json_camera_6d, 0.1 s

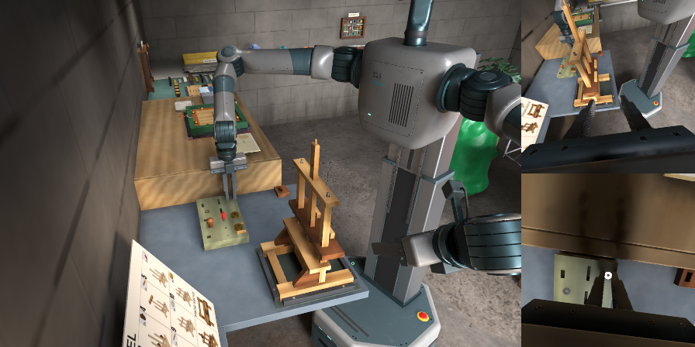R -112 85 1287, 3 86 51, 97 -15 21, 16. L 271 147 709, -17 21 96, 97 -16 21, 60. Base. Camera 759, -3 -86 -50
{"right": {"position": [-0.112, 0.085, 1.287], "rotation": [-0.255, -0.483, 0.838, 0.966, -0.152, 0.207], "gripper": 0.016}, "left": {"position": [0.271, 0.147, 0.709], "rotation": [-0.194, -0.966, 0.172, 0.965, -0.157, 0.208], "gripper": 0.060}, "base": [0.000, 0.000, 0.000]}

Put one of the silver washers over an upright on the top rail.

{"right": {"position": [-0.112, 0.078, 1.282], "rotation": [-0.255, -0.482, 0.838, 0.966, -0.151, 0.208], "gripper": 0.000}, "left": {"position": [0.271, 0.147, 0.708], "rotation": [-0.194, -0.966, 0.172, 0.965, -0.157, 0.208], "gripper": 0.060}, "base": [0.000, 0.000, 0.000]}
